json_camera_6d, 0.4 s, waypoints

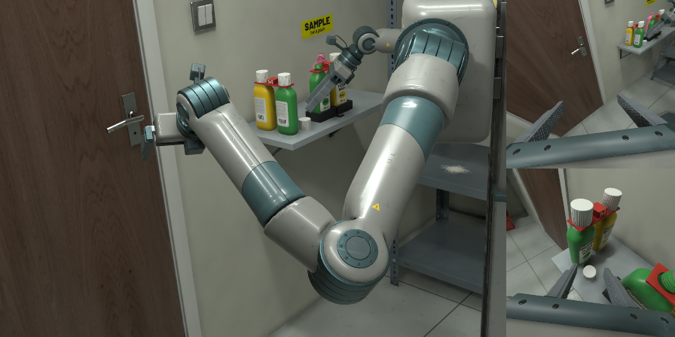R 178 -201 2042, -62 71 35, 8 -39 92, 63. L -142 -34 1286, -24 27 93, 96 -9 28, 128. Base. Camera 682, -9 -92 -38
{"right": {"position": [0.178, -0.201, 2.042], "rotation": [-0.785, -0.592, -0.184, 0.076, -0.387, 0.919], "gripper": 0.063}, "left": {"position": [-0.142, -0.034, 1.286], "rotation": [-0.154, -0.960, 0.235, 0.957, -0.086, 0.276], "gripper": 0.128}, "base": [0.000, 0.000, 0.000]}

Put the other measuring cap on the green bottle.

{"right": {"position": [0.168, -0.159, 2.061], "rotation": [-0.786, -0.591, -0.182, 0.077, -0.385, 0.920], "gripper": 0.063}, "left": {"position": [-0.142, -0.034, 1.286], "rotation": [-0.153, -0.960, 0.235, 0.957, -0.085, 0.276], "gripper": 0.128}, "base": [0.000, 0.000, 0.000]}
